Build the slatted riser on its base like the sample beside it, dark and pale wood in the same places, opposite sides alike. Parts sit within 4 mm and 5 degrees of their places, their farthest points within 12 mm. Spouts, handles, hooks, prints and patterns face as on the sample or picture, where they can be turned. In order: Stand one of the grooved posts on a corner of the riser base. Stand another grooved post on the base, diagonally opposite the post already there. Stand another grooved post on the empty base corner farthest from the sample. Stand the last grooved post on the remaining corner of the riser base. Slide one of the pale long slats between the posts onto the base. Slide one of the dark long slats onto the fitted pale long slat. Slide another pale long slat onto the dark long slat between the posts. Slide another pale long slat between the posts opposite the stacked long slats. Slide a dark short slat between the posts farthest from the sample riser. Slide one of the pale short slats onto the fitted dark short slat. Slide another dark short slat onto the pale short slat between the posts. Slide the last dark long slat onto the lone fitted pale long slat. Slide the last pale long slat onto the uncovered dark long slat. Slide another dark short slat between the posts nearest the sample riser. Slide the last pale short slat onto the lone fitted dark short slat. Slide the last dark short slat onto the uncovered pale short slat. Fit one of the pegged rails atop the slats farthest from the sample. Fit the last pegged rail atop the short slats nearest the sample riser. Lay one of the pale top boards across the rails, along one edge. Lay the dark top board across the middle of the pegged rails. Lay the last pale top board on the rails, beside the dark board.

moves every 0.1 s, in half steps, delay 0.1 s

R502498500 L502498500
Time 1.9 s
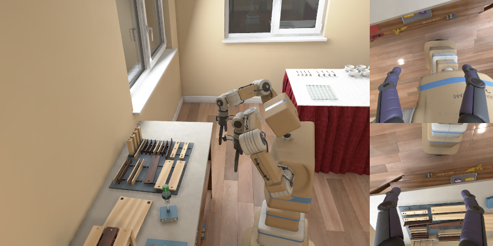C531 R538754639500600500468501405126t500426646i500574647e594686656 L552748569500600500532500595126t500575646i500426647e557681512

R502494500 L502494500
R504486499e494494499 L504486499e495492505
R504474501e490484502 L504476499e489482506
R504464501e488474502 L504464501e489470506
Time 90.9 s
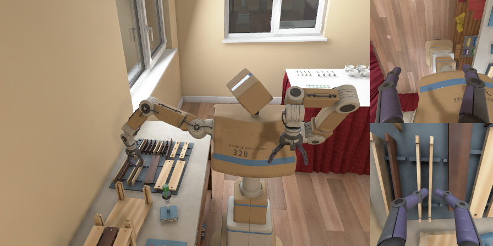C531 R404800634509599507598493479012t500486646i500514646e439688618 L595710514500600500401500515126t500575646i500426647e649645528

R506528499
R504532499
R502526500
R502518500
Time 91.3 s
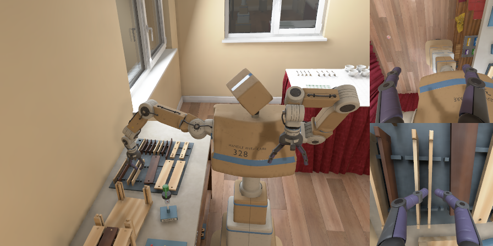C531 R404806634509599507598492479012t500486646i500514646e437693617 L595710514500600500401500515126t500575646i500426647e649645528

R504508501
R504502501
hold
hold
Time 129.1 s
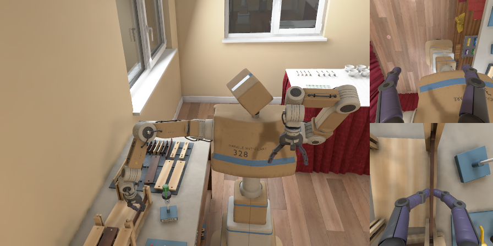C531 R420798539510597524596497474000t500492645i500509646e440687553 L595709514500600500401500515126t500575646i500426647e649645528

hold
R502498500500500500500t500519490i500469481
R504496503t500507497i500488495
Rt500499500i500501500
Rt500497500i500503500
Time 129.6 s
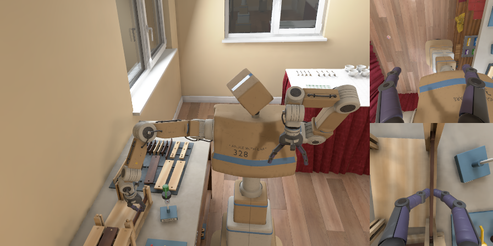C531 R420797539510597524596497474002t500491645i500509646e440687553 L595710514500600500401500515126t500575646i500426647e649645528

Ri500503500
hold
Rt500497500i500503500
R502496500t500496500i500503500
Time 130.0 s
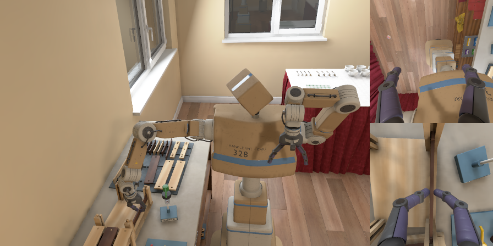C531 R420798539510597524596497474008t500488645i500513646e440687553 L595710514500600500401500515126t500575646i500426647e649645528

Rt500496500i500503500
hold
Rt500498501
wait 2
R501472504t500502499i500497499
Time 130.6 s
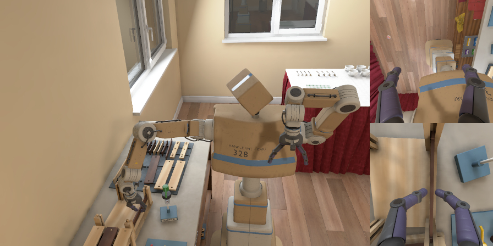C531 R420798538510597524596497474016t500483646i500516646e440687553 L595709514500600500401500515126t500575646i500426647e649645528

R500450512t500507497i500491497
R492440543t500503499i500497499
R483442578t500506498i500493497
R475454609500498498500t500497502i500504502
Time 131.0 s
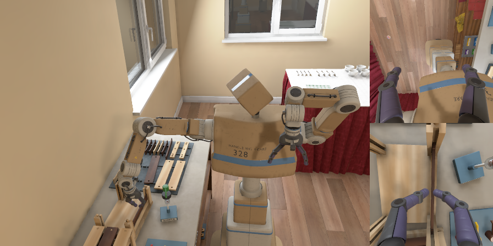C531 R418788544510597523596497474006t500487644i500510644e439678562 L595710514500600501401500515126t500575646i500426647e649645528

R471468629e493468578
R471480639502498498500e496474573
R470488641e497484567
R469496637502498500500e497494558
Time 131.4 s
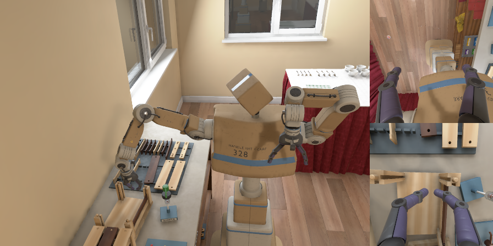C531 R412783571511597523597495475012t500485646i500514646e438672580 L595709515500600500401500515126t500575646i500426647e649645528

R469500637502498500500e496502550
R469504639502498498500e495510544
R468510641e492520541
R469518639500498500500
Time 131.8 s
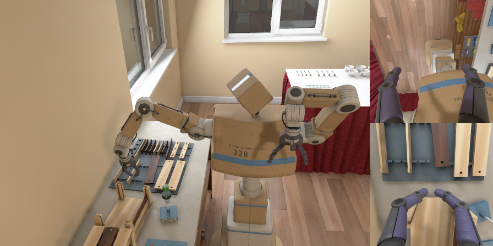C531 R405784600512596524597494476013t500485646i500514646e437674590 L595710514500600501401500515126t500575646i500426647e649645528

R469522637
R473530625502498500500
R477536608502498500500
R483542574
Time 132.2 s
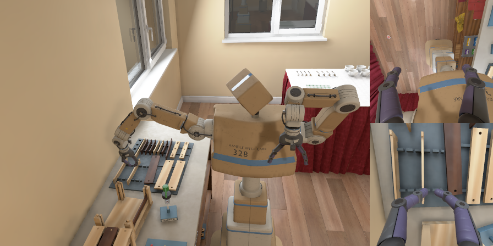C531 R398791627513596523597493478013t500485646i500514646e434685599 L595710515500600500401500515126t500575646i500426647e649645528

R492542543
R498532520
R503520507
R504510503
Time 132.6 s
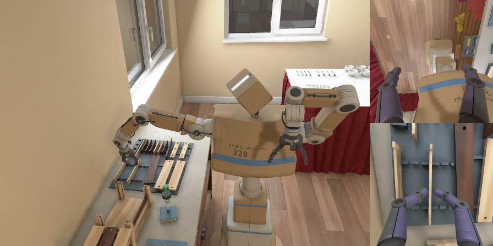C531 R396799635512596524597493478013t500485646i500514646e432693601 L595710514500600500401500515126t500575646i500426647e649645528

R502504502
hold
R502498500
hold
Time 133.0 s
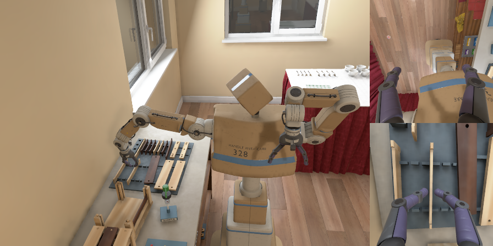C531 R396800635512596524597493478013t500485646i500514646e432694601 L595710514500600500401500515126t500575646i500426647e649645528

hold
R506514501
R506532501500498498500
R504536501
R504530501
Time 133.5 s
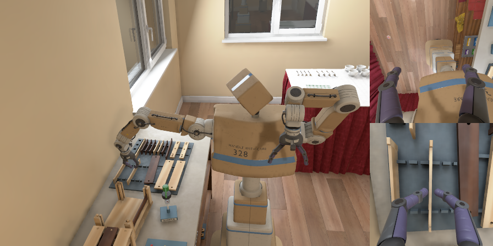C531 R397805635513596524597492479013t500485646i500514646e431699601 L595710514500600500401500515126t500575646i500426647e649645528

R504518501
R502510500
hold
hold
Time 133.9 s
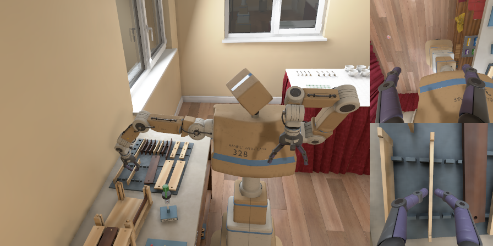C531 R397809635513596524597492479013t500485646i500514646e431701601 L595710514500600500401500515126t500575646i500426647e649645528

hold
Rt500506500i500496500
hold
Rt500506500i500496500
Ri500495500
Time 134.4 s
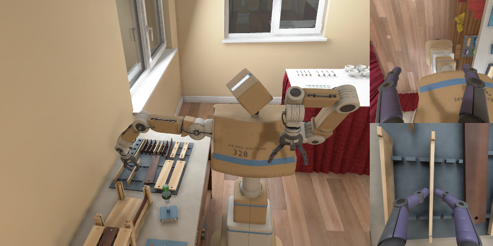C531 R397809635513596524597492479006t500489646i500511647e431702601 L595710514500600500401500515126t500575646i500426647e649645528

Rt500506497i500491496
Rt500517491i500476487
Rt500526483i500464475
Rt500528482i500462473
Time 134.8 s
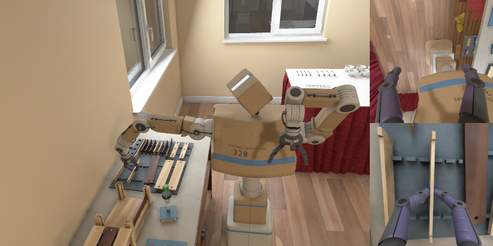C531 R397809635513596524597492479001t500491646i500509646e431702601 L595710514500600500401500515126t500575646i500426647e649645528

R504492501
R504484503498502502500
R504476503t500527484
R504468501
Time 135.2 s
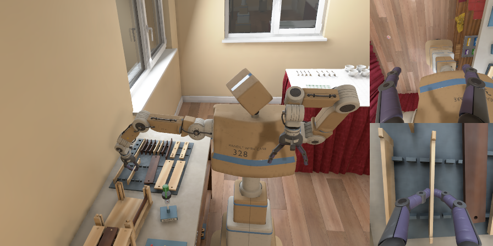C531 R397808635512596523597493478000t500492645i500509646e431699601 L595710514500600500401500515126t500575646i500426647e649645528

R502464500
R502468500
R502478500
hold
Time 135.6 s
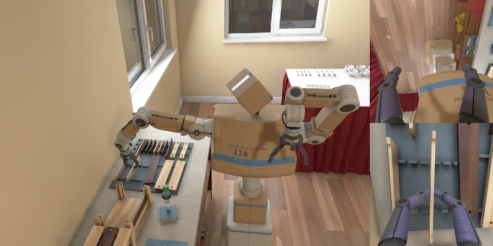C531 R397801635512596523597493478000t500492645i500509646e432694601 L595710514500600500401500515126t500575646i500426647e649645528

hold
hold
hold
R504474499
R506448491
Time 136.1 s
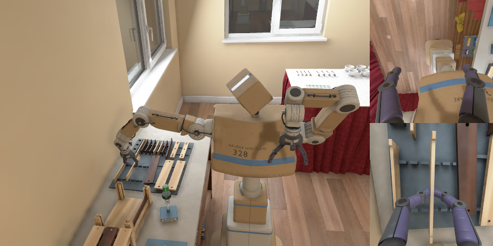C531 R397801635512596523597493478000t500492645i500509646e432692601 L595710514500600500401500515126t500575646i500426647e649645528

R510426469
R517418442
R524418411500502498500
R530426390
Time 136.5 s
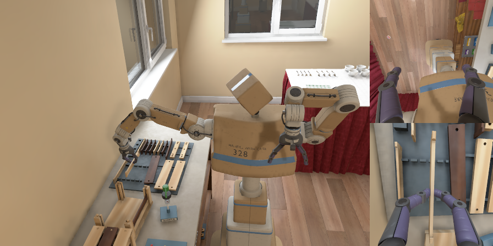C531 R399786626512596524597493478000t500492645i500509646e436676596 L595710514500600500401500515126t500575646i500426647e649645528

R532438376
R533450374498502498500
R534456370
R536464367
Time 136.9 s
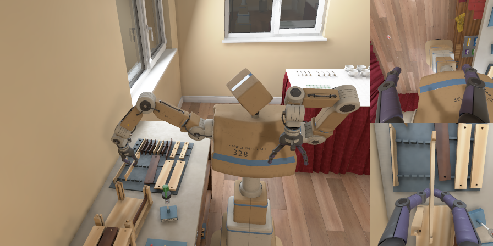C531 R405773600513596524597493477000t500493645i500509646e442665586 L595710514500600500401500515126t500575646i500426647e649645528

R536470367498502498500
R536474367
R534480368
R534488368496502499500e512506431
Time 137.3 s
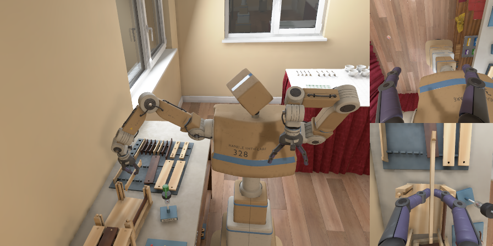C531 R412768571513596524597492476000t500493645i500509646e446662574 L595710514500600500401500515126t500575646i500426647e649645528

R533496372e504518436
R533502382498504498500e499528441
R526514411
R516524438
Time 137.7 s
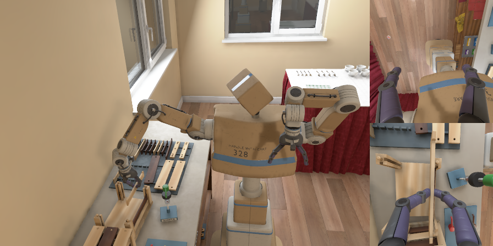C531 R419768545514596523596492475000t500493645i500509646e447667561 L595710514500600500401500515126t500575646i500426647e649645528

R510524471
R505520493
R502514502
R502510502
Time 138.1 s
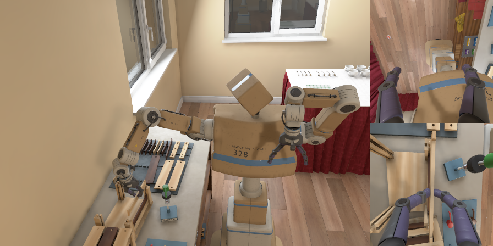C531 R420773539515596523596491474000t500493645i500509646e446671558 L595709514500600500401500515126t500575646i500426647e649645528

R502506502
R502504502
hold
R504498503
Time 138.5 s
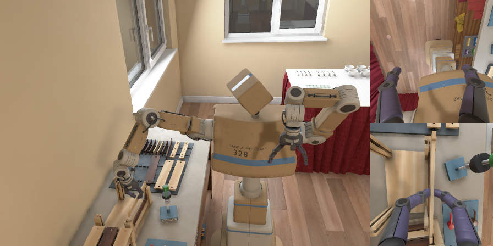C531 R420775539515596523596491474000t500493645i500509646e445672557 L595710514500600500401500515126t500575646i500426647e649645528

R504498503
hold
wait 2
R502498500
R500502500
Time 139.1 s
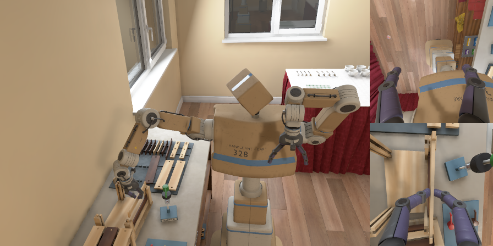C531 R420775539515596523596491474000t500493645i500509646e445672557 L595710514500600500401500515126t500575646i500426647e649645528

R500506500
R500508500
R502508502500498502500
R502508502
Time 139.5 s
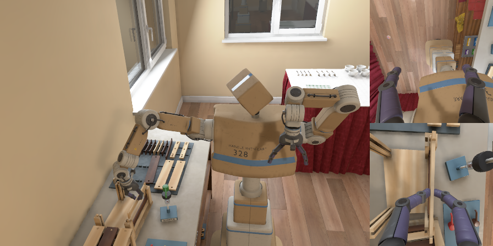C531 R420777538515596523596491475000t500493645i500509646e444674557 L595710514500600500401500515126t500575646i500426647e649645528

R502508502
R502508502
R504508503
R504504503498500500500
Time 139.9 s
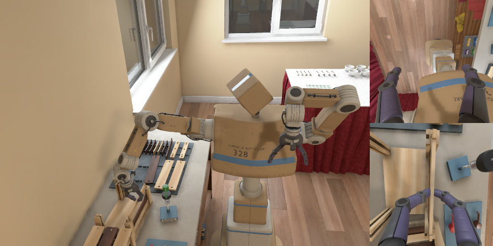C531 R420780538514596523597492475000t500493645i500509646e444675556 L595710514500600500401500515126t500575646i500426647e649645528

hold
hold
R502482502
R502468500
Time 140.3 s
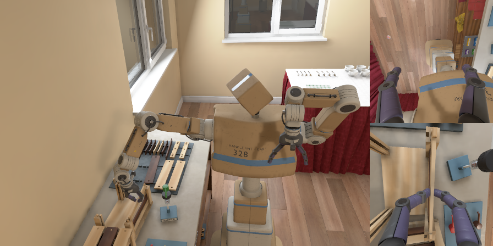C531 R420780538514596522597491475000t500493645i500509646e444675557 L595710514500600500401500515126t500575646i500426647e649645528

R504466501
R504474503
R502482502
R502490502t500526484i500461472
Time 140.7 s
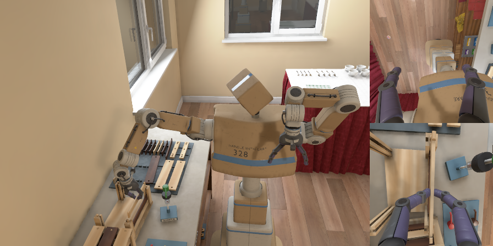C531 R420775538514597522597491475000t500493645i500509646e445671558 L595710514500600500401500515126t500575646i500426647e649645528

hold
hold
hold
R502502502
R502508502502502500500
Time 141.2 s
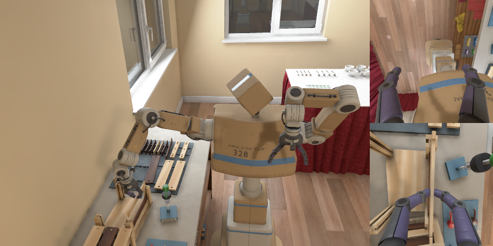C531 R420775538514596522597491475000t500492645i500509646e445671558 L595710514500600500401500515126t500575646i500426647e649645528

R502510502
R504508501
R504508501
R504508503
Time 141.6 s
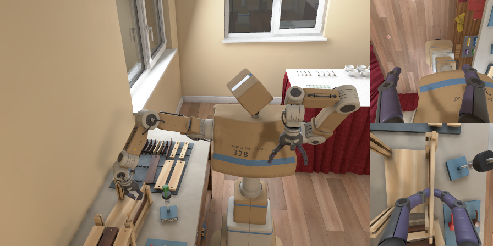C531 R420777538514596523596492474000t500492645i500509646e444673557 L595710514500600500401500515126t500575646i500426647e649645528

R502508502
R502508502
R502508502
hold
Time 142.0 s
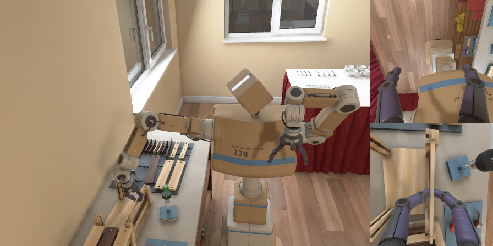C531 R419780538514596523596492474000t500492645i500509646e444675556 L595710514500600500401500515126t500575646i500426647e649645528

hold
hold
R504516503
R503534505498500500500
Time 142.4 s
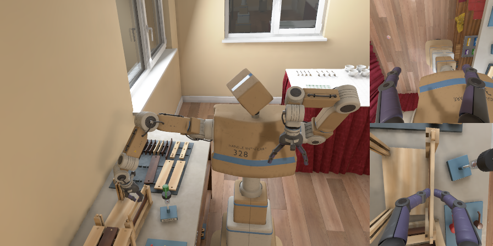C531 R420781538514596523596492474000t500492645i500509646e443676556 L595709514500600500401500515126t500575646i500426647e649645528

R501534504
R502522502
R504512503
R504506503
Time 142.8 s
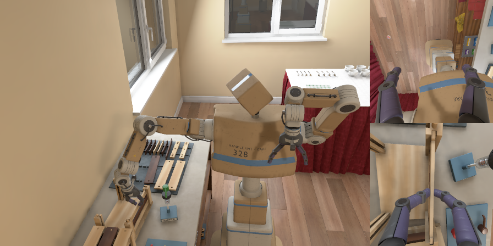C531 R420788539515596522596491474000t500492645i500509646e442680555 L595710514500600500401500515126t500575646i500426647e649645528

R504502503
hold
hold
Rt500520489i500469481
R504498503t500507497i500488495
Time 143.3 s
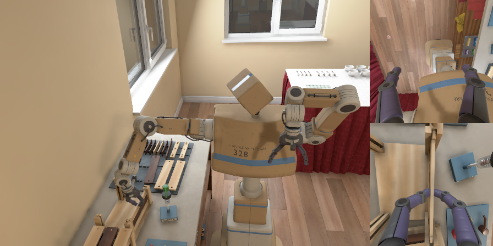C531 R420788539515596522596491474001t500492645i500509646e441681555 L595710514500600500401500515126t500575646i500426647e649645528

Rt500499500i500501500
Rt500497500i500503500
Rt500497500i500503500
hold
Rt500496500i500503500
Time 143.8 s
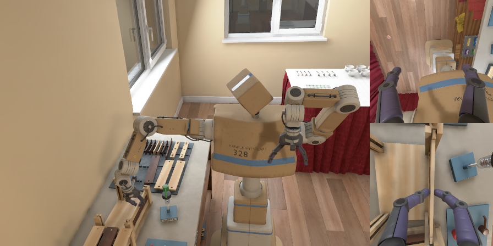C531 R420788539515596522596491474008t500488646i500513646e441681555 L595710514500600500401500515126t500575646i500426647e649645528

Rt500496500
Rt500496500i500503500
R502496500
hold
Ri500501501
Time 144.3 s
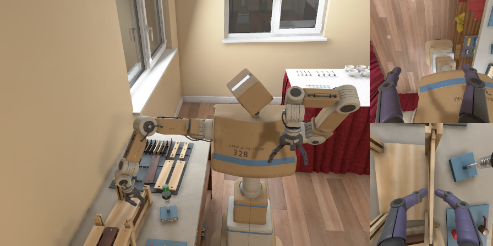C531 R420788539515596522596491474015t500484646i500516646e441681555 L595709514500600500401500515126t500575646i500426647e649645528

hold
hold
R504472503t500501500i500497499
R501450506500502502500t500506498i500490496
R490450529498520510500t500502499i500495498
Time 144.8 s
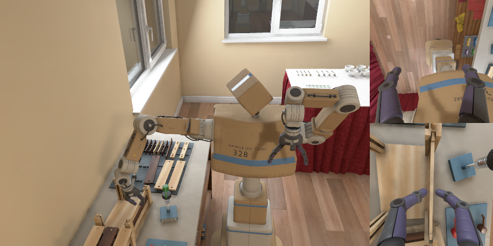C531 R420784539514597522596492474012t500485645i500514646e442677557 L595710514500600500401500515126t500575646i500426647e649645528

R479460555498542518500t500506498i500490497
R471476576499560524500t500499501i500501501
R467488585497568528500t500503499i500496499e485486587
R466496591495574527500t500496502i500507503e488492593
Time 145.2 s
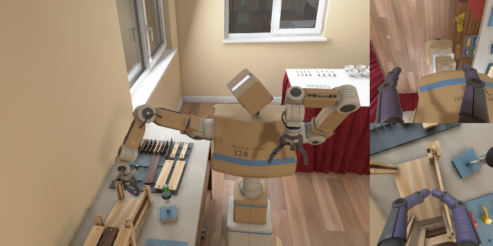C531 R413779553506599516579505439004t500488644i500508644e439672574 L595709515500600500401500515126t500575646i500426647e649645528

R466498591493576527500e494496593
R464502591491574527500e500498586
R464502591489574524500e506496583
R466504591486574522500e510498573
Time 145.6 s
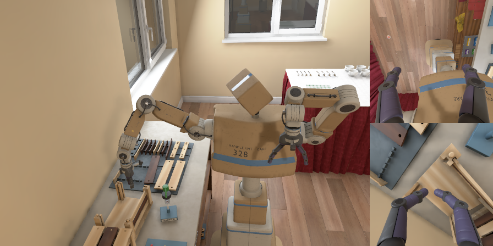C531 R405780571494599509533510406012t500485646i500514647e439670594 L595709514500600501401500515126t500575646i500426647e649645528

R466506591484574521500
R466506591482574521500
R466508591480574519500
R463510593476574518500
